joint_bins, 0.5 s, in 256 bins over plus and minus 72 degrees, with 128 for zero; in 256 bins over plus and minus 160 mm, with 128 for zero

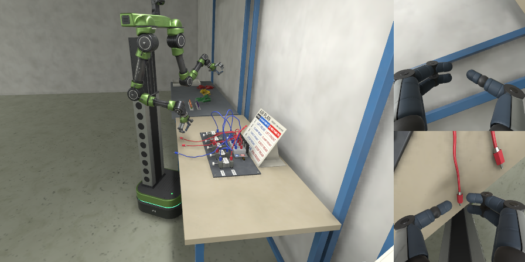R joints -10 -26 107 38 -69 105, 291 -123 71, -3 -3 -100, -25 -97 4, 24, tips 0 -21 130, 12 20 130, -12 20 131. L joints 74 13 115 40 -101 -80, 407 610 462, 97 -18 -16, -7 41 -91, 23, tips 0 21 130, 12 -20 130, -12 -20 131. Torso joints 840. Base. Camera 956 -1629 804, -32 86 -40, 94 35 0

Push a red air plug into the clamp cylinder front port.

131 133 115 131 131 125 39 128 131 127 128 126 127 128 126 127 128 128 128 128 128 128 48 128 128 128 128 128 128 128 128 128 128 128 128 128
